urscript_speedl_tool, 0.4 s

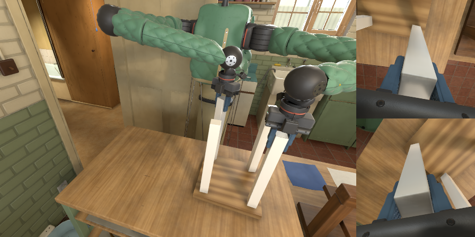R 202 355 677, 0 100 0, 61 0 -79, 36. L 325 354 422, 0 100 0, 93 0 -37, 36. Camera 700, 2 53 85, 100 -3 0

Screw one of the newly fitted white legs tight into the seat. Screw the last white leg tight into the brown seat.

speedl(in_tool([0.000, 0.000, 0.000, 0.00, 0.00, 2.05]), a=5) # right
rq_move(255) # right
speedl(in_tool([0.000, -0.001, 0.000, -0.02, -0.02, 2.02]), a=5) # left
rq_move(255) # left
